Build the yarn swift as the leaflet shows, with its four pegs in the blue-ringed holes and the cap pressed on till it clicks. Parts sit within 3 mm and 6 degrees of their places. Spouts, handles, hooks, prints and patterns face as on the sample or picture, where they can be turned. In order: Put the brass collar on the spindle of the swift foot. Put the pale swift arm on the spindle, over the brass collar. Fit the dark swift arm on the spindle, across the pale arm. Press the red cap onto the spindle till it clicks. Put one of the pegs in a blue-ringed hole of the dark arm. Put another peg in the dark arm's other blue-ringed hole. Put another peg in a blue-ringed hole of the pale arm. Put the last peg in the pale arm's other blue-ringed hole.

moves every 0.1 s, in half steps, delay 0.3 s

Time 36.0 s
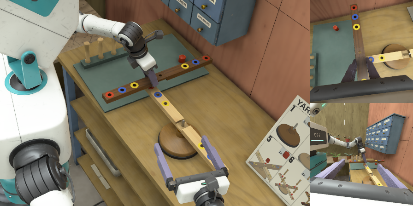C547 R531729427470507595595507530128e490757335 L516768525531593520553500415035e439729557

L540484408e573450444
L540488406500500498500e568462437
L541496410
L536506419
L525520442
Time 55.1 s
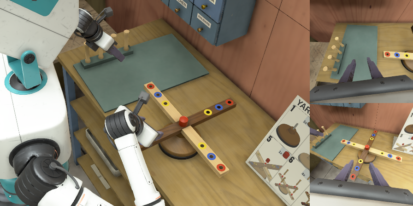C547 R511752457533576556575515436062e515742359 L479759550540584538572497431044e393710567

R469548498477524507500e504476574 L425504574499484504500e415480455
R480542499483518506500e502480546 L426506570499482504500e432486456
R490536497489512506500e505480522 L434510563497480504500e451488468
R498526498e504482503 L451518545497482504500
R500516500498502502500e505488495 L471520526499486504500
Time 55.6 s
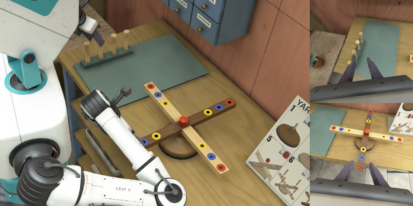C547 R499765457539587529557502418062e521734386 L458759571529586542584498445044e366702558

Re502494498 L485518512
L496514502
R498500500 L500506500500498500500
hold
hold
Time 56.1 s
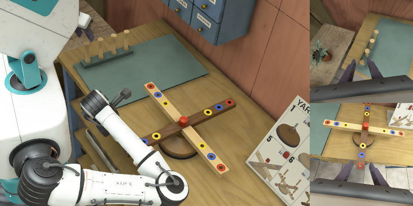C547 R498770457538589524553500415062e522730389 L449764580521588543590500456044e359700553

hold
R500506500e502494498 L502508500502502500500
R500514500e505488493 L502518500504502499500
R500528500500498500500e505486489 L502532498
R498538502e507486489 L502544500502500500500
R500540500502498500500e503484492 L500556500
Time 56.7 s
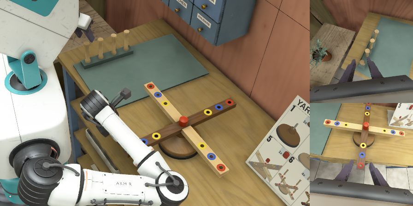C547 R498770457538589524554500416062e522730388 L449765580521587544590500456044e360700553

R500538500e503484494 L500562500
R498528500500500500500e504480501 L500558500
R500516500e502484504 L500550500
R500508500 L500534500
R500504500500500500460 L500520500500500498460
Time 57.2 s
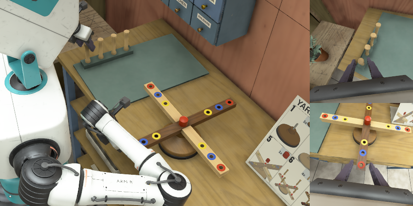C547 R498780457538589525555500416062e524726386 L449778580521587545590501456044e362700555

R500502498500500500460 L500510500500500500460
R500500500500500500460 L498504500500500500460
R500500500 L500500500500500500460
R500500500500500500460
R500500500500500500463
